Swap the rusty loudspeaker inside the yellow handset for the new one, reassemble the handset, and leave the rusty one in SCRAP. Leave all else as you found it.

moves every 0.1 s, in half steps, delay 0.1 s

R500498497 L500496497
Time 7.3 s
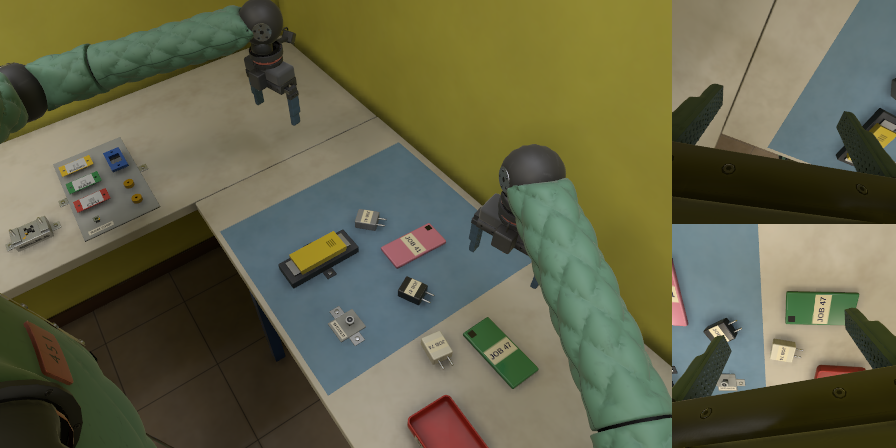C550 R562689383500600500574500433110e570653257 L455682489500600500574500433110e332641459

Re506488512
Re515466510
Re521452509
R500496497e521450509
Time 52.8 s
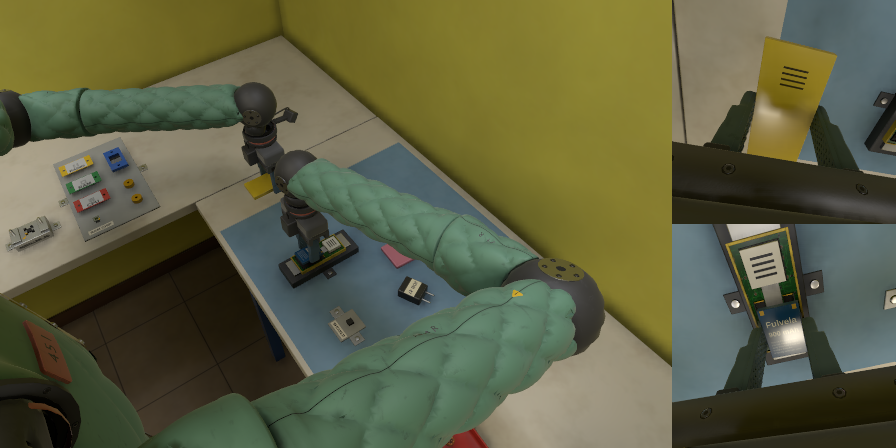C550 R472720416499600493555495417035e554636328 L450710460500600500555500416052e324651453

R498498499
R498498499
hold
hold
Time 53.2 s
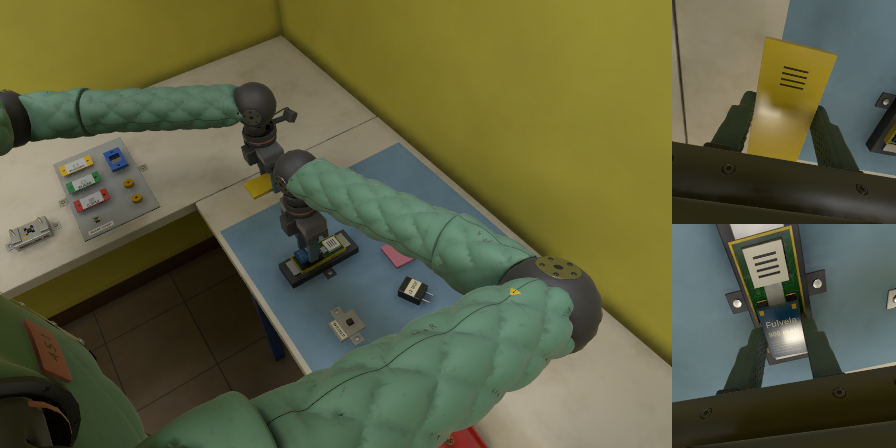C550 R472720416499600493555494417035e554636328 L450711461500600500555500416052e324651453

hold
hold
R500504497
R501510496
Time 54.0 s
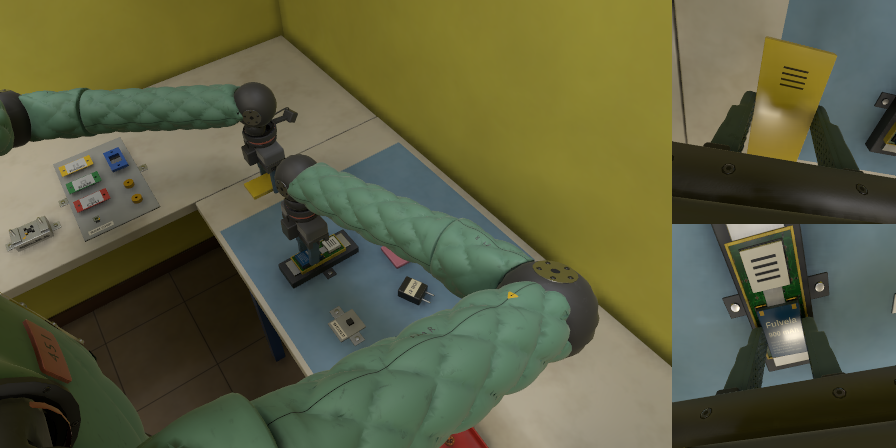C550 R472723416499600493555495417035e553638328 L450710461500600500555500416052e324651453

R500502503508500499500
R500504500514500498500
R501504498511500499500
R500502497
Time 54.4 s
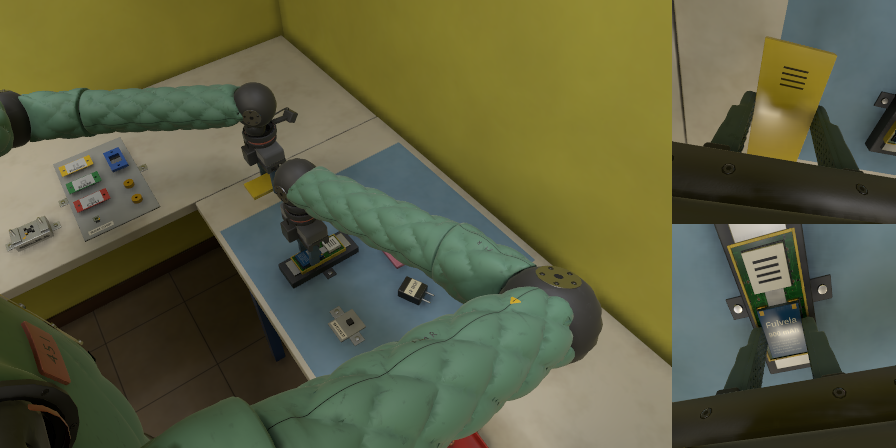C550 R472723417500600499555499416035e554638326 L450710461500600500555500416052e324651453

hold
hold
hold
R500500497501500498515
hold
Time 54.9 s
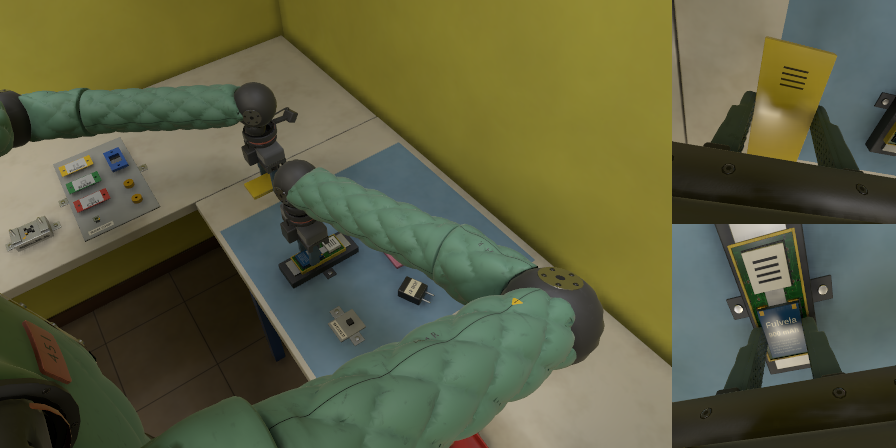C550 R472723417500600499555499416035e554638326 L450710461500600500555500416052e324651453

hold
hold
R501494496
R502472494
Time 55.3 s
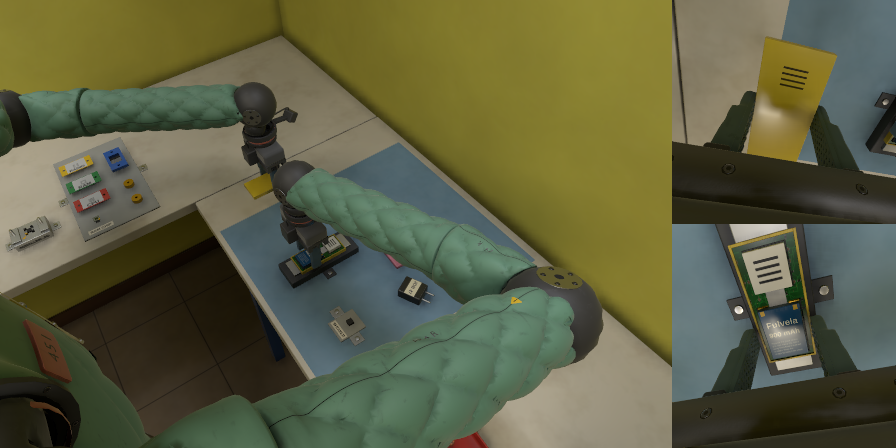C550 R472724417500600499555499416050e554638326 L450711461500600500555500416052e324651453

R504450488e511474499 L503496492
R519442466e527468478 L519498466
R535450439e541472451 L538502438e543522500
R547466420e546482432 L551504418500500497500
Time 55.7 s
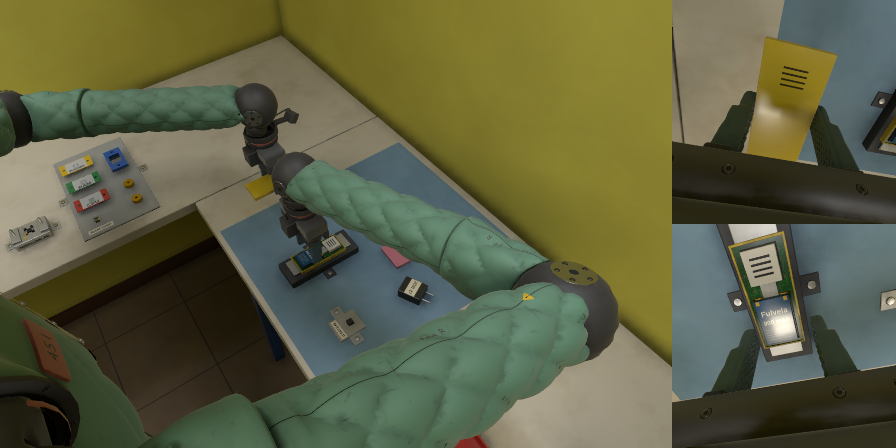C550 R474715414501600500555499416050e558633323 L451711458500600499555499416052e325652452

R553482412e546486422 L559502409
R552492411e542490421 L557504408498500496500
R549492414e540488417 L557506410
R549492414e537486414 L556514409497500498500
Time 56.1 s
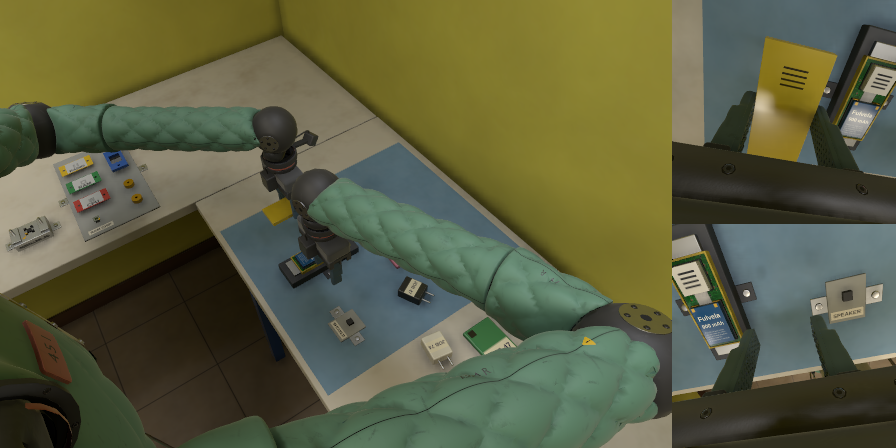C550 R485711395500600500555500416050e569629305 L464712440502600499555498416052e337659451

R549492414e535484410 L555522414498500496500
R544492421e529488414 L541534435
R537492433e522490426 L524540460
R521496460e512494459 L510526480
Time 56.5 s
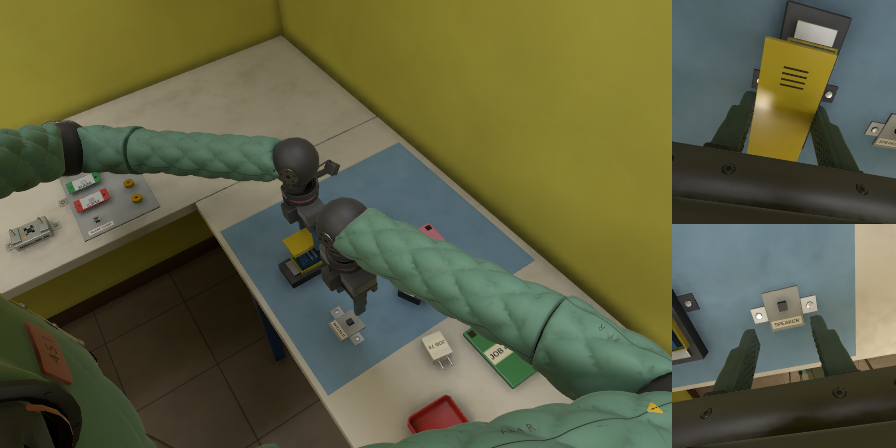C550 R496709378500600500555500417050e576626286 L475717422504600498555496416052e349668447

R504498488e503496492
L497500500
R497498500
hold
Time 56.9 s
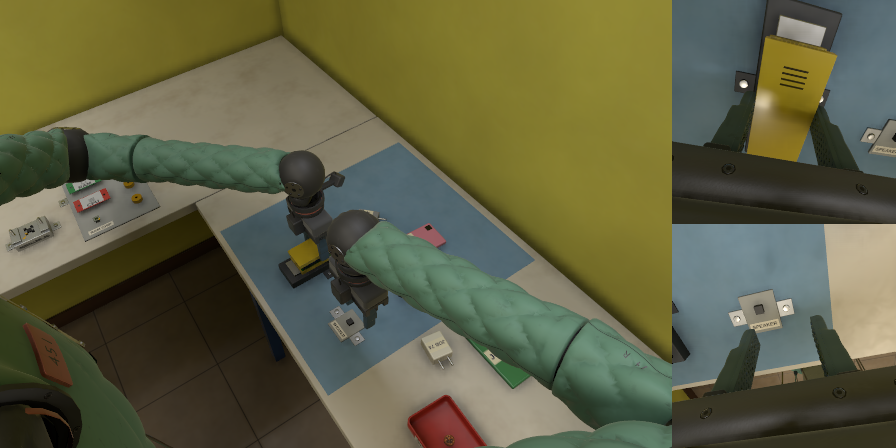C550 R499709373500600500555500416050e578624280 L476721420504600498555496416052e350670446

hold
hold
R501496496
hold
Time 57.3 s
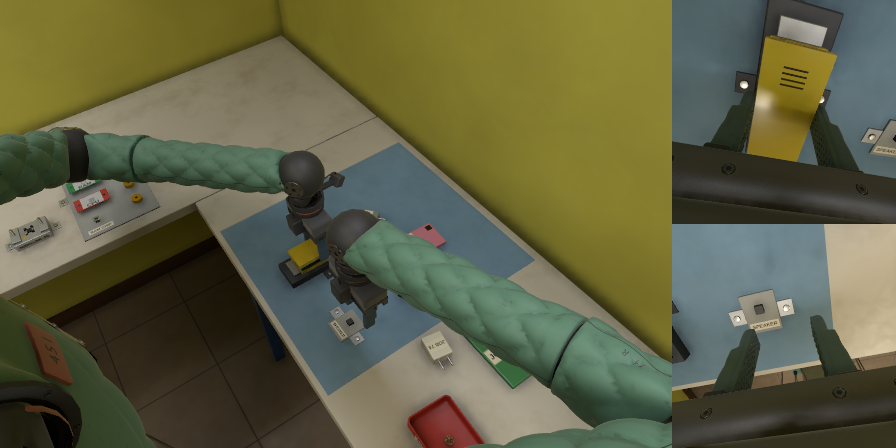C550 R499709373500600500555499416050e578624280 L476721420504600498555496416052e350670446

hold
hold
L498504499
L498512499
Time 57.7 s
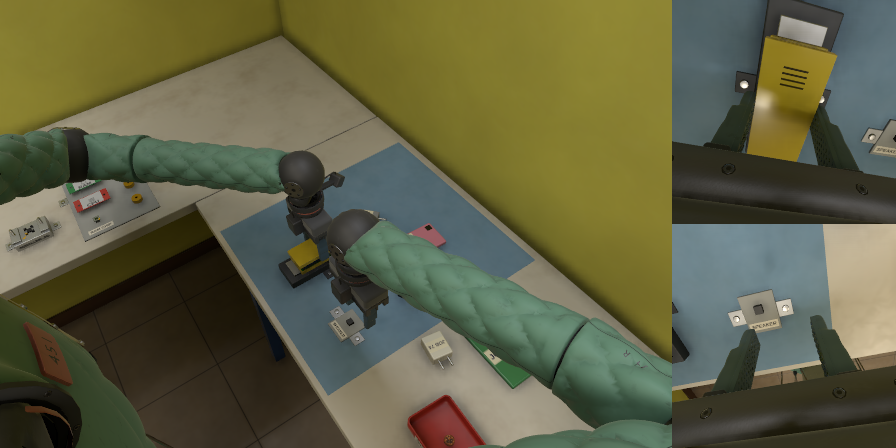C550 R499709372500600500555499416050e578624280 L476721420504600498555496416052e350670446

L500514497
L500510497
L502502497
L504500498
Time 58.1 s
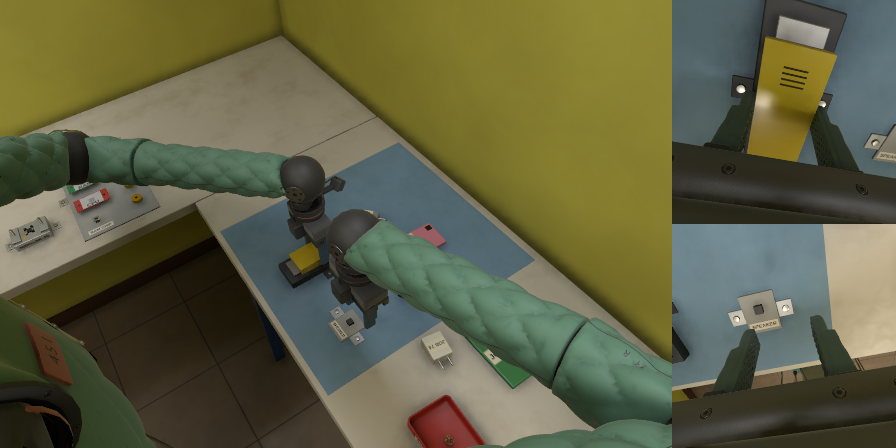C550 R499709372500600500555499416050e578624280 L477724420505600498555495416052e350671445

L504502498502500501500
L502506497502500501500
L501512498502500501500
L501518498500500503500
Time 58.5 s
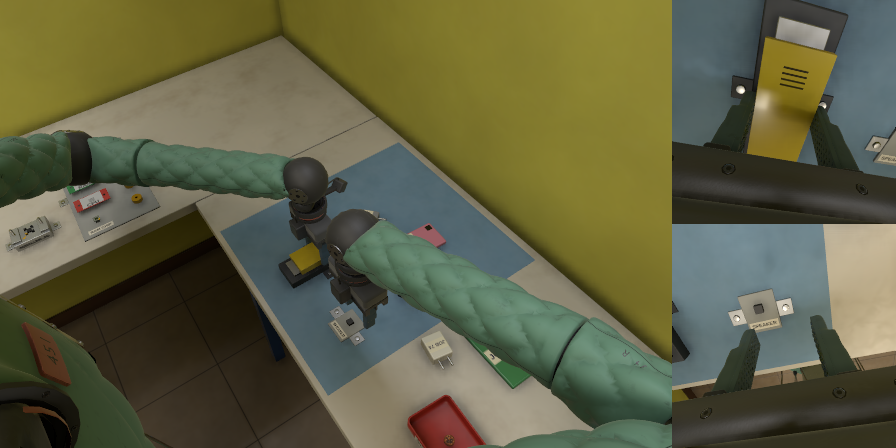C550 R499709372500600500555499416050e578624280 L477725420502600499555498416052e352672445

L500524497500500503500
L498528499500500503500
L500528497
hold
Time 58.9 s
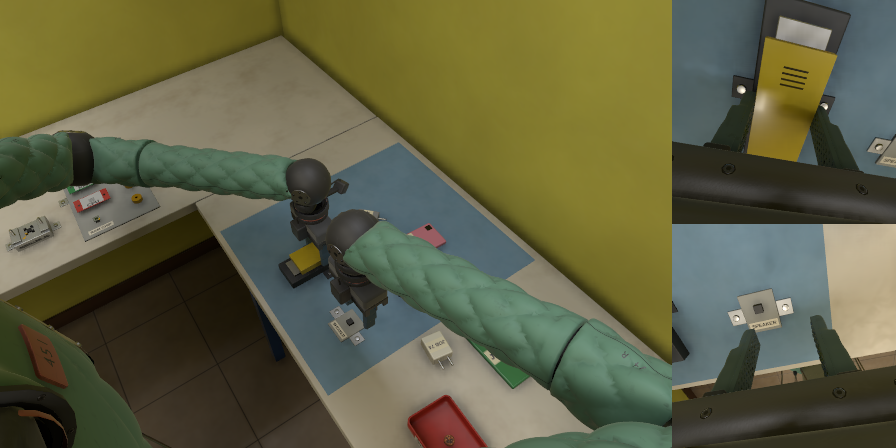C550 R499709372500600500555499416050e578624280 L477725420500600500555500416052e353672445

hold
L498514499
L498502499
L498496499
L498494499
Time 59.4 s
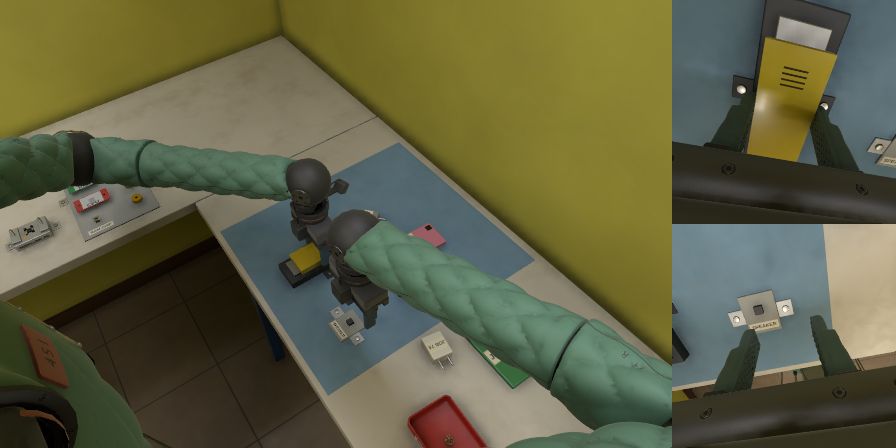C550 R499709372500600499555499416050e578624280 L477725420500600500555500416052e353672445

hold
hold
hold
hold
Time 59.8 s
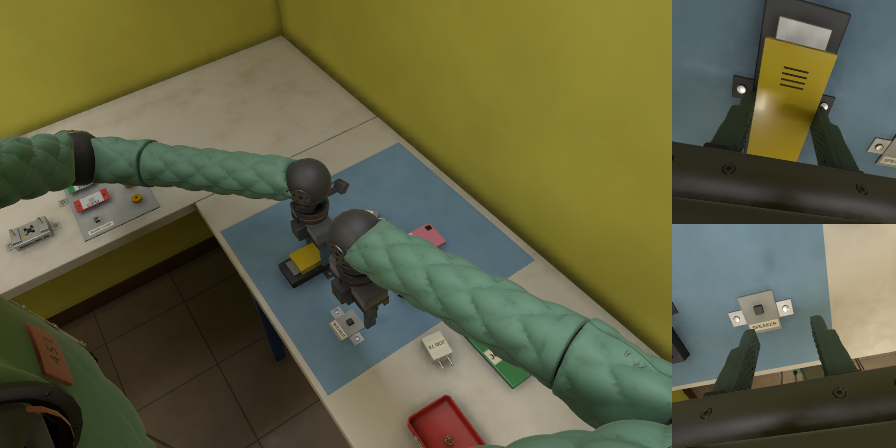C550 R499709372500600500555499416050e578624280 L477725420500600500555500416052e353672445

L498494499500500500523
hold
hold
hold
L500494497
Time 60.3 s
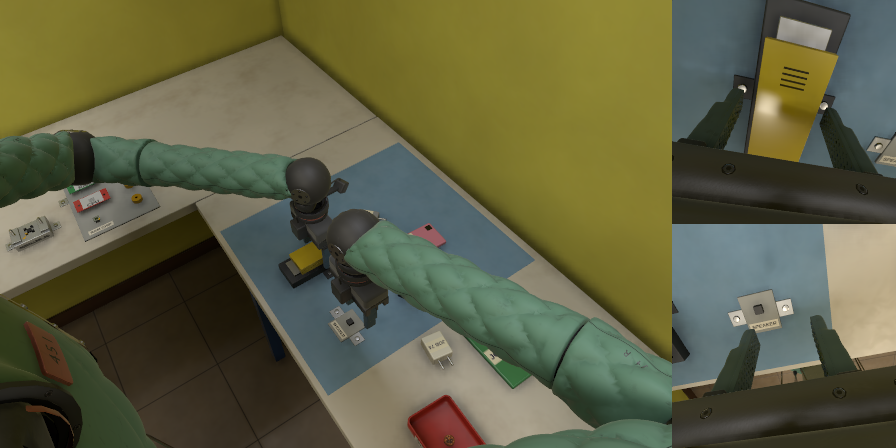C550 R499709372500600500555499416050e578624280 L477724420500600500555500416075e353672445

L498478496
L495458496
L486440492
L476430482
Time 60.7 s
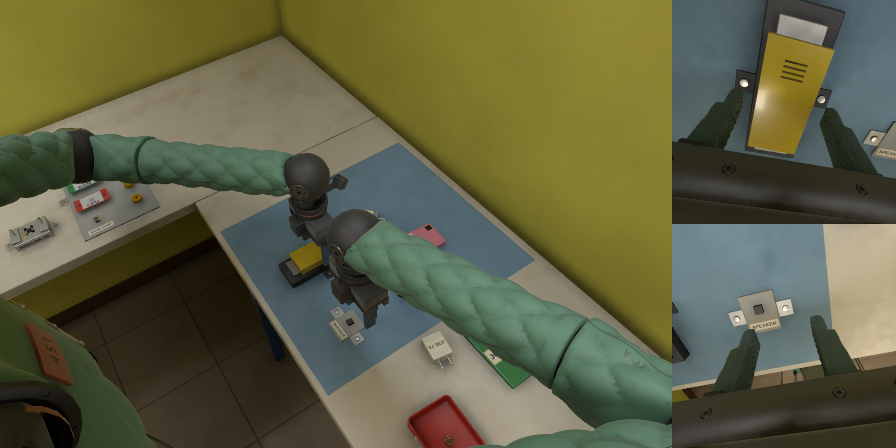C550 R499709372500600500555499416050e578624280 L476720420500600500555500416075e353671446

L472436478
L473450479
L481474488
L494492495
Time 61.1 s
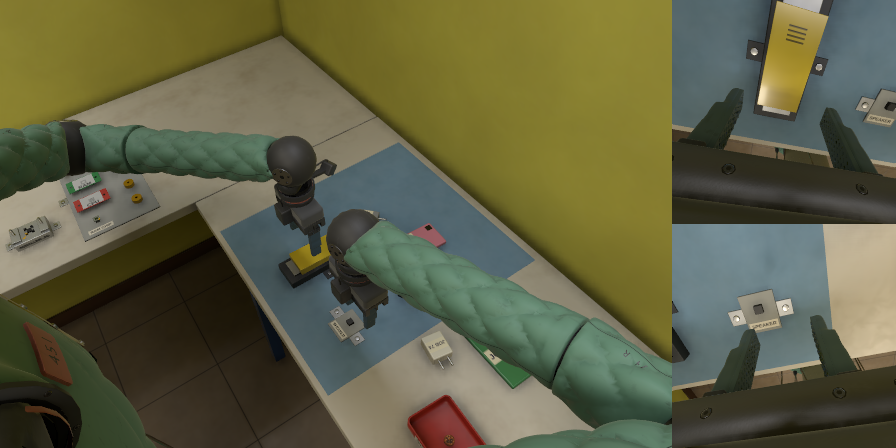C550 R499709372500600500555499416050e578624280 L471707416500600500555500417075e350667448

hold
hold
hold
hold
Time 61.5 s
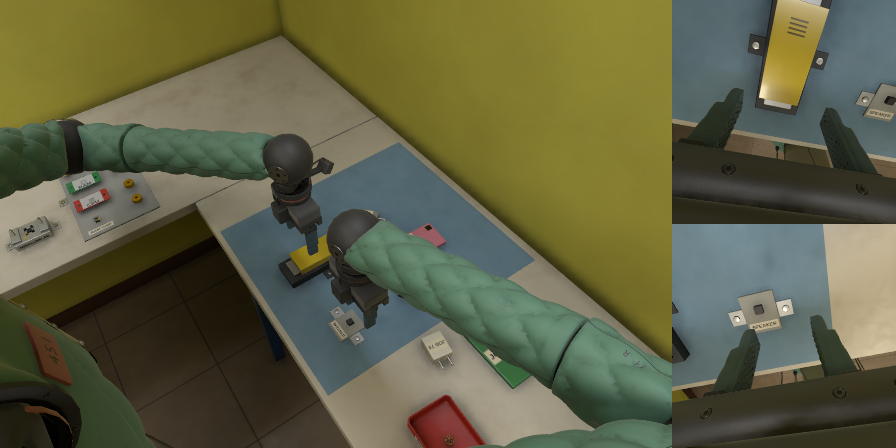C550 R499709372500600499555499416050e578624280 L470706416500600500555500416075e350667448

hold
hold
hold
L514522508500502500495e517502501
L529548518
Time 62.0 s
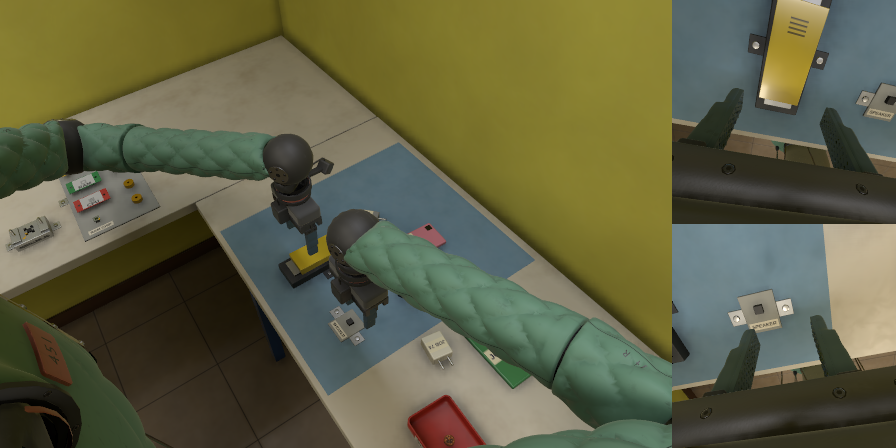C550 R499709372500600500555499416050e578624280 L471707416500600500555500416075e350667448

L529562518500502500500
L522566514
L511552506501502498500
L503534500
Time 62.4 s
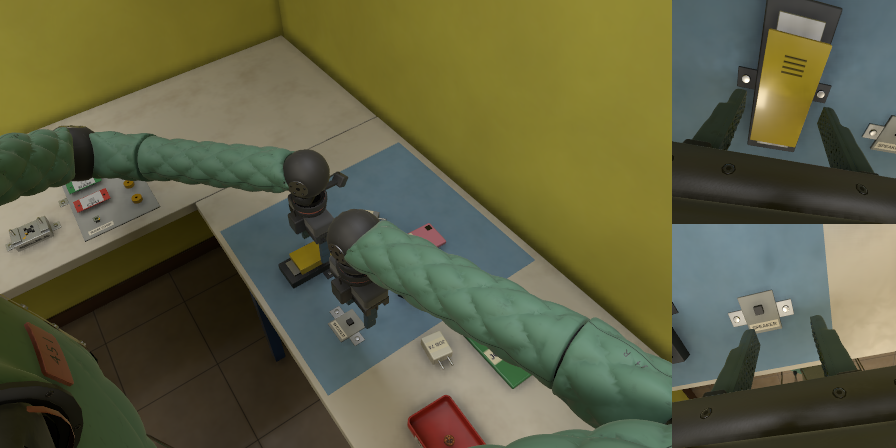C550 R499709372500600500555499416050e578624280 L476721420499600499554500416070e353670447

L498514499
hold
hold
hold
L498498499500500500460
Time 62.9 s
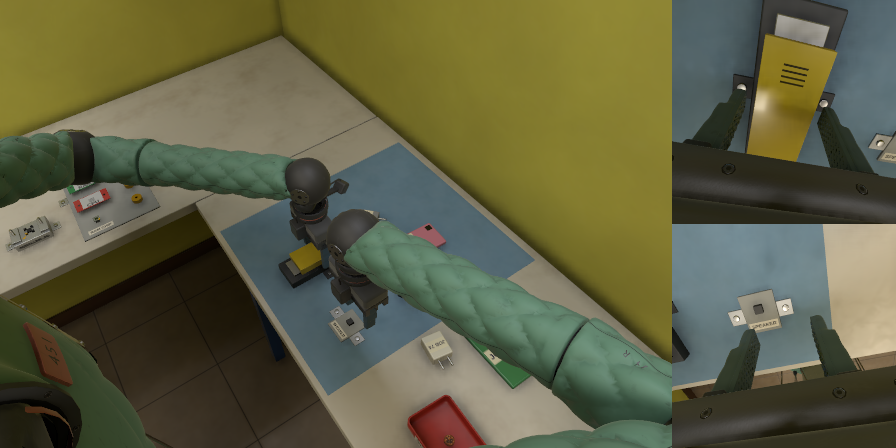C550 R499709372500600500555499416050e578624280 L476724420500600500553500415070e353672445

L498498499500500500460
L500496497500500500460
L500496497500500500460
L498498499500500500490
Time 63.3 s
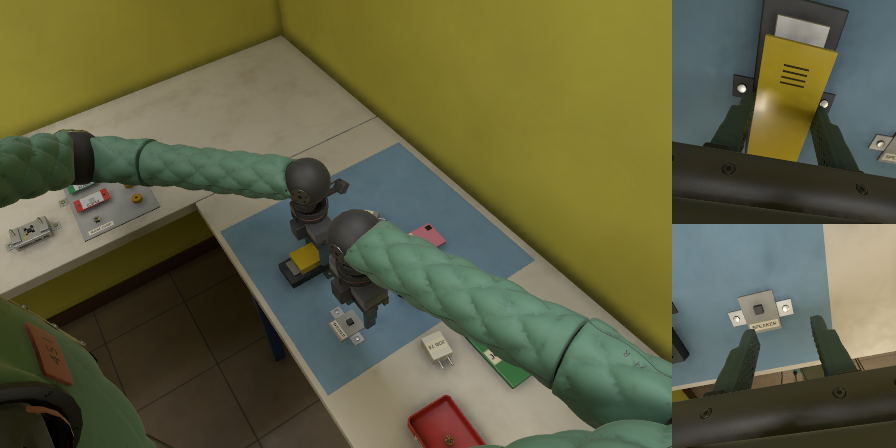C550 R499709372500600500555499416050e578624280 L477724420500600500553500415052e353672445

L498498499500500500490
L500498497500500500490
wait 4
R498498499500500500496 L498480499
R498498503 L499458502
R490498525 L490436513
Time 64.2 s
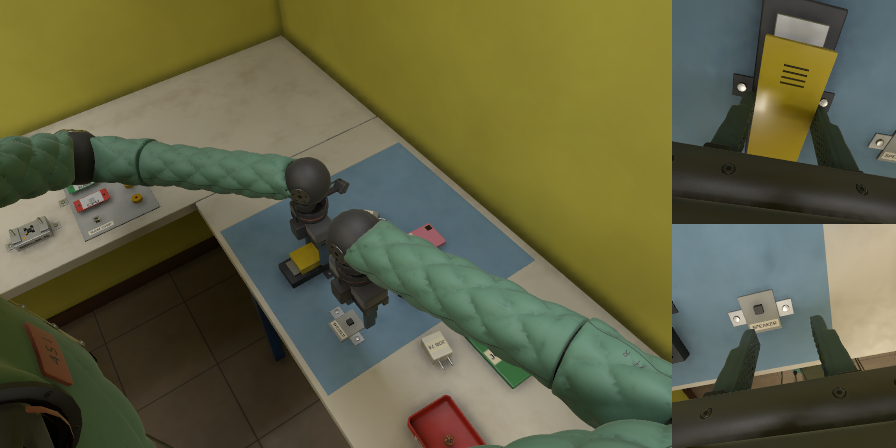C550 R499709372500600499555499416050e578624280 L476723420500600500553500415052e353671446

R479500552 L479428530
R472502575 L462448554500498500500
R468502589e471512589 L445476579e447460519
R468502589e468508589 L439494587e438460515
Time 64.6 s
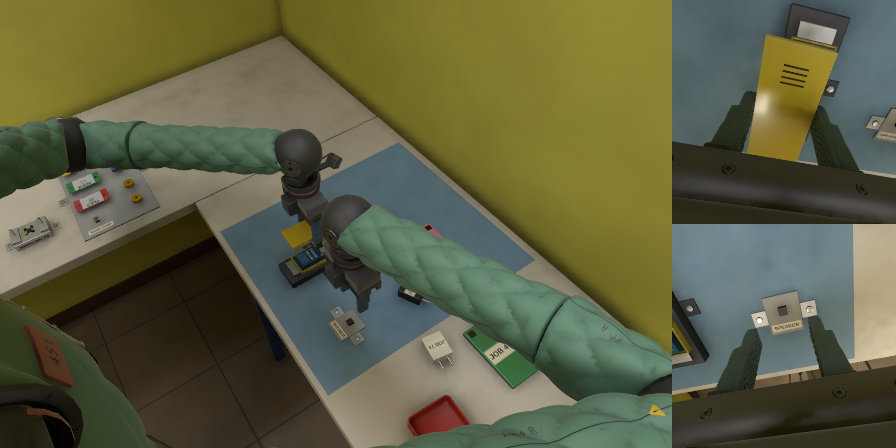C550 R495710383500600499555499417046e575626291 L472710427500600500554500416052e348665450

R468500589e465510584 L438496589e440464512
R469500588e462512582 L439498587502498501500e443466508
R472502585e460514578 L443498582
R472506585e456512580 L448496576
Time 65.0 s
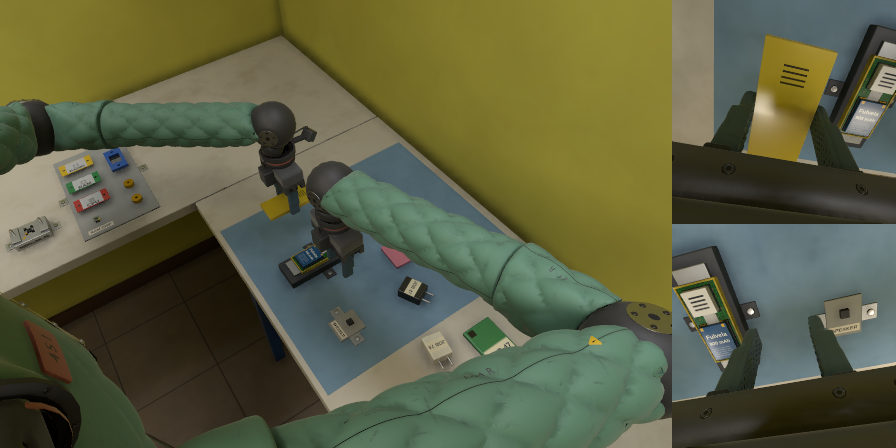C550 R489711403500600499555499416046e568628309 L459710446500600500554500416052e333656452

R473514580e452518574 L458498564
R479522562e458522556 L476496537
R486528537e470524535 L490496510
R496520515e482516519
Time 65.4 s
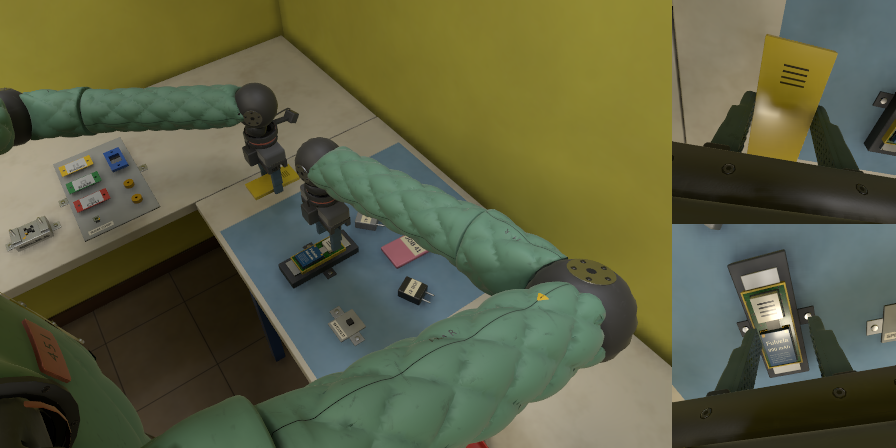C550 R483714421500600499555499416046e559631324 L450710461500600500555500416052e324650453

L502496494
R501496496
hold
R495498496502500501503
